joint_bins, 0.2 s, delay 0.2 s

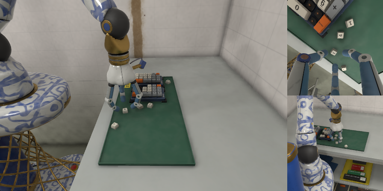R joints -23 29 -34 116 24 41 49, 466 -37 45, 0 0 -100, 26 -97 0, 44, tips 0 -30 147, 26 15 147, -26 15 147. Torso joints 498. Base. Camera 554 -497 372, -4 84 -54, 100 3 -3

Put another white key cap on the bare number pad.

128 128 128 128 128 128 128 79 128 128 128 128 128 128 128 128 128 128 128 128 128
